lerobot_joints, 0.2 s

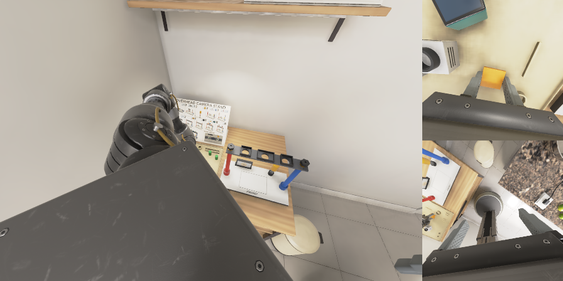R joints 128 28 -92 137 -74 35 -156, 351 -160 536, 0 0 -100, 0 -100 0, 110. L joints 51 69 -122 98 -21 -20 -26, 238 506 17, 0 0 -100, 70 -72 0, 45. Torso joints 920. Base. Head 58 49. Camera 92 66 833, 35 56 -75, 85 -53 0
{"right_j1.pos": 128.3, "right_j2.pos": 27.6, "right_j3.pos": -91.6, "right_j4.pos": 136.8, "right_j5.pos": -74.5, "right_j6.pos": 34.7, "right_j7.pos": -156.3, "right_grip.pos": 100, "left_j1.pos": 50.7, "left_j2.pos": 69.2, "left_j3.pos": -122.1, "left_j4.pos": 98.0, "left_j5.pos": -21.3, "left_j6.pos": -20.4, "left_j7.pos": -26.5, "left_grip.pos": 41, "t1.pos": 919.7, "forward.pos": 0.0, "left.pos": 0.0, "turn_left.pos": 0.0, "pan.pos": 57.8, "tilt.pos": 48.6}

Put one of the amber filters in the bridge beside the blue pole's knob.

{"right_j1.pos": 128.3, "right_j2.pos": 27.6, "right_j3.pos": -91.5, "right_j4.pos": 136.9, "right_j5.pos": -74.4, "right_j6.pos": 34.7, "right_j7.pos": -156.3, "right_grip.pos": 100, "left_j1.pos": 51.8, "left_j2.pos": 70.6, "left_j3.pos": -121.8, "left_j4.pos": 99.9, "left_j5.pos": -22.7, "left_j6.pos": -20.9, "left_j7.pos": -26.5, "left_grip.pos": 32, "t1.pos": 919.8, "forward.pos": -0.1, "left.pos": 0.1, "turn_left.pos": 0.0, "pan.pos": 57.7, "tilt.pos": 48.6}
